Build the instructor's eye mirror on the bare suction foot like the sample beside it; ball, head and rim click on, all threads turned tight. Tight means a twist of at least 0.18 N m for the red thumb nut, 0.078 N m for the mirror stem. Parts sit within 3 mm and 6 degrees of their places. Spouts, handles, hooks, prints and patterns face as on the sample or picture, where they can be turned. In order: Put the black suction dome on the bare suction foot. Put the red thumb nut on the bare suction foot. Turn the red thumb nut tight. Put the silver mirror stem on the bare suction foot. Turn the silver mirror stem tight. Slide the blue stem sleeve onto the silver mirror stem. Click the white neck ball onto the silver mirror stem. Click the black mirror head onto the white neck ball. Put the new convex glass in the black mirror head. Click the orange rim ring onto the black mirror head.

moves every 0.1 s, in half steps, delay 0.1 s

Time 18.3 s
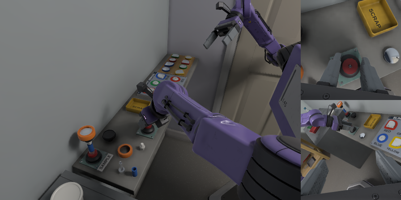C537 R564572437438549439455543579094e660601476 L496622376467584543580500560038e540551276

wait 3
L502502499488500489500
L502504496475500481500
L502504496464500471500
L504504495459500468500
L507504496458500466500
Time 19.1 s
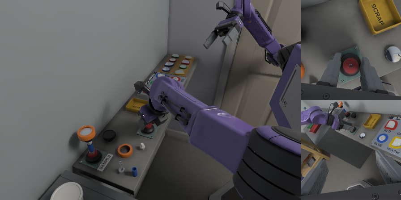C537 R564572437438549439456542579094e660601476 L496622376473590535580500560038e539550281

L508504494458500466500
L508504494457500464500
L507504496460494466500
L505502497472458473500
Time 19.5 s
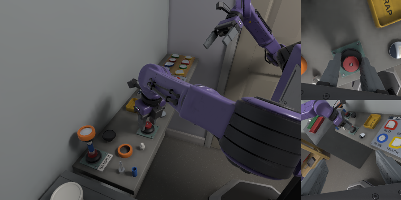C537 R564572437438549439456542579094e660601476 L496623375492599511580500560038e539549298

L504500499485416481500
L503498498494380492500
L501500497498362497500
L502500499500356500500
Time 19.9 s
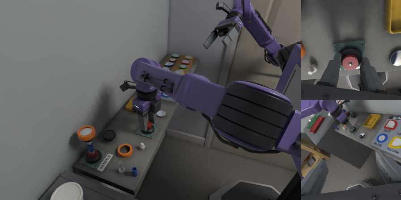C537 R564572437438549439455543579094e660601476 L497623374500600500549500587038e539549304

L500500500500354500500
L500500500500354500500
L500498500500352500500
L500500500500352500500e504490507
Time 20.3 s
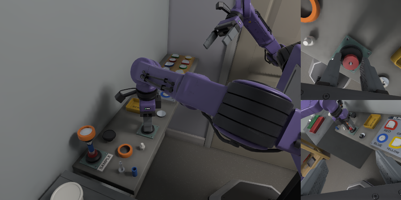C537 R564572437438549439455543579094e660601476 L497623374500600500486500599038e539549304

L500500500500352500500
L500500500500352500500
L500500500500352500500
L500500500500352500500
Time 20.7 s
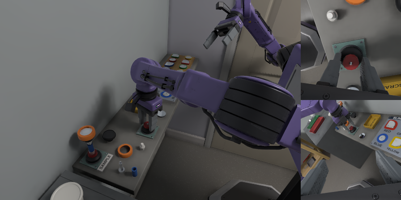C537 R564572437438549439455543579094e661601476 L497623374500600500421500562038e540548305

L500500500500352500500
L500500500500352500500
L500498500500360500500
L500498500500394500500
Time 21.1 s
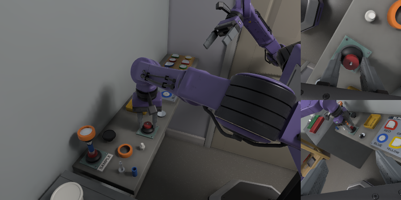C537 R564572437438549439455543579094e661601476 L497623374500600500401500490038e540547305

hold
hold
L499500498502490499485
hold
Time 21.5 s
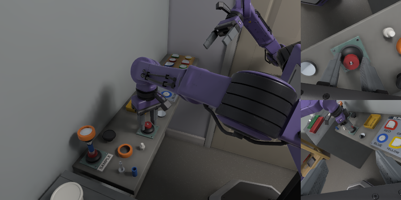C537 R564572437438549439455543579094e661601476 L497623374500600500415500447038e540547306

L502500499
hold
L502500499500500500492
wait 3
L502500499500546500500
L502500499500592500500
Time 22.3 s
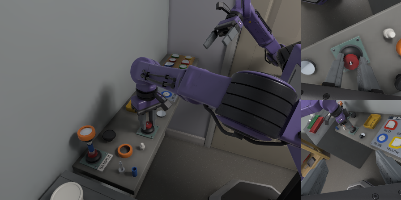C537 R564572437438549439456543579094e661601476 L497623374500600500416500446029e540547306

L502500499500632500500
L502500499500650500500
L502500499500656500500e497504499
L502500499500658500500
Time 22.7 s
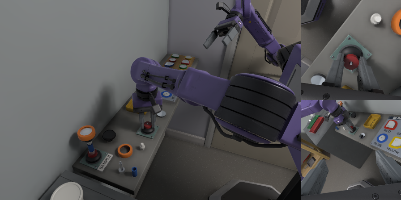C537 R564572437438549439455543579094e661601476 L497623374500600500400500496029e540547305

L500500500500660500500
L500500500500660500500
L500500500500660500500
L500500500500658500500
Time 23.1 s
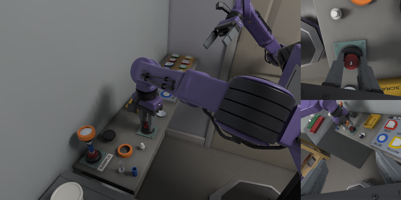C537 R564572437438549439455543579094e660601476 L497623374500600500437500578029e539548304

L500500500500658500500
L500500500500658500500
L500500500500660500500
L500500500500660500500
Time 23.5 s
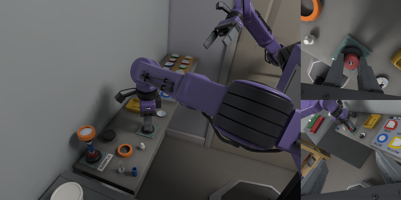C537 R564572437438549439455543579094e660601476 L497623374500600500503500600029e539549304

L500500500500660500500
L500500500500660500500
L500500500500660500500
L500500500501660502500e500498500
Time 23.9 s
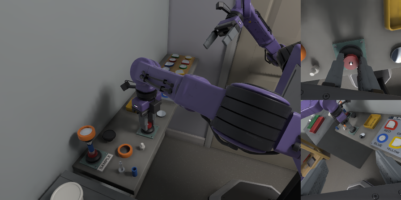C537 R564572437438549439455543579094e660601476 L497623374501600500582500557029e539551303

L501500502501658502500
L501500502500658500500
L501500502500658500500
L501500502501660502500
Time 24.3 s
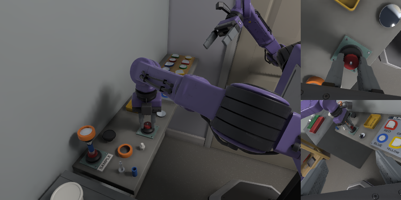C537 R564572437438549439455543579094e660601476 L497623374501600500599499489029e539550303

L501500502501660502500
L501500502500660500500
L501500502500660500500
L501500502500660500500
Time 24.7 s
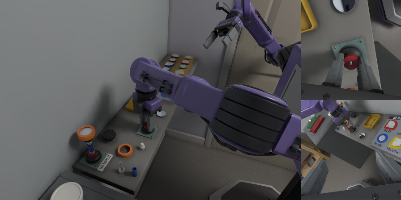C537 R564572437438549439455543579094e660601476 L497623374500600500560500420029e538551303

L501500502502660499500
L503500501502652499510
L503500501502614499508
hold
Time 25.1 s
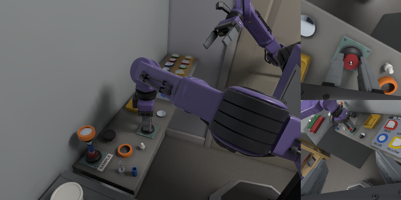C537 R564572437438549439455543579094e660601476 L497623374500600500482500402038e538552303

L500500500500530500500
hold
hold
hold
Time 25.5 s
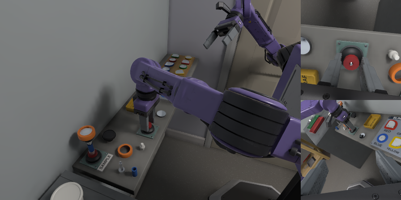C537 R564572437438549439456543579094e661601476 L497623374500600500454500411037e538552303

hold
L499500498500454500500
L499500498500408500500
L500500500500368500500e502494503
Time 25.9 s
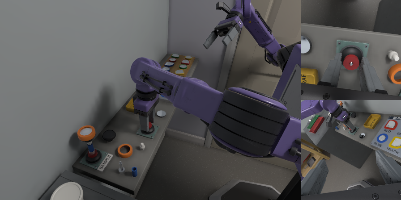C537 R564572437438549439455543579094e660601476 L497623374500600500461500408037e538552303

L500500500500350500500
L500500500500344500500
L500500500500342500500
L500500500500342500500
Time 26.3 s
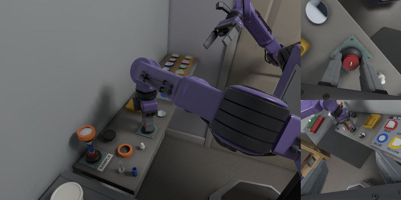C537 R564572437438549439455543579094e660601476 L497624374500600500544500410037e538551303

L500500500500342500500
L500500500500342500500
L502500499500340500500
L502500499500340500500
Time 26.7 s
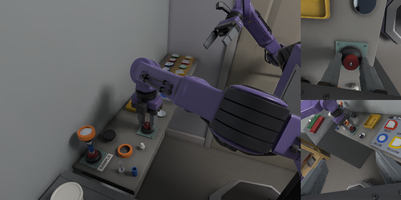C537 R564572437438549439455543579094e660601476 L497624374500600500592500461037e538551303

L502500499500340500500e504490502
L500500500500340500500
L500500500500342500500
L500500500500342500500
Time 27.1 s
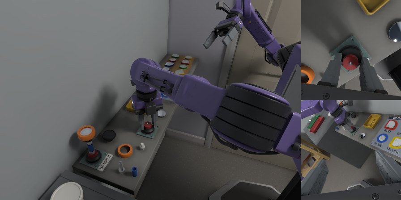C537 R564572437438549439455543579094e660601476 L497624374500600500591500542037e539550303

L500500500500342500500
L500500500500340500500
L500498500500340500500
L500498500500340500500
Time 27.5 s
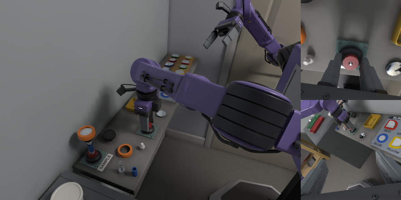C537 R564572437438549439455543579094e661601476 L497624374500600500531500595037e539550304

L500500500500340500500
L500500500500342500500
L500500500500342500500e504490507
L500500500500342500500
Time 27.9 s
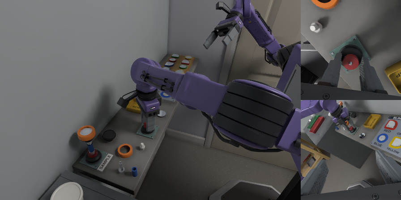C537 R564572437438549439455543579094e661601476 L497624374500600500452500588037e539549304

L499500498500340500500
L500500500500340500500
L499500498500340500500
L500500500500340500500
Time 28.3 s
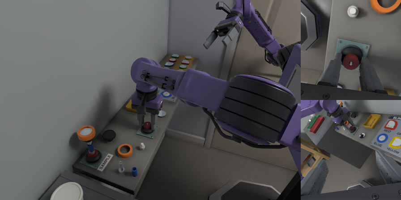C537 R564572437438549439455543579094e661601476 L497624374500600500401500514037e540548305

L500500500502348499500
L502498499502386499500
hold
L500500500500470500500
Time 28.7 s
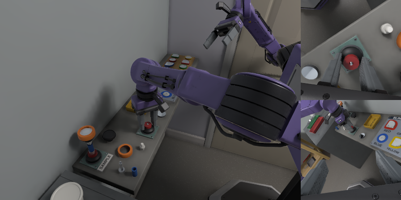C537 R564572437438549439455543579094e661601476 L497624374500600500412500453037e540547305

L500500500500490500487
hold
hold
hold
L500500500500500500492
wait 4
L501500502
hold
hold
L501500502500546500500
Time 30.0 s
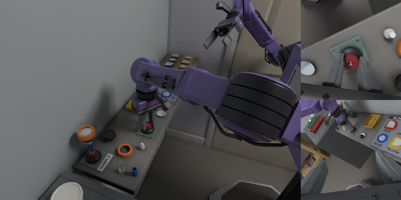C537 R564572437438549439455543579094e661601476 L497624374500600500416500446028e540547305

L501500502500592500500
L501500502500632500500
L501500502500650500500
L501500502500656500500e500502500
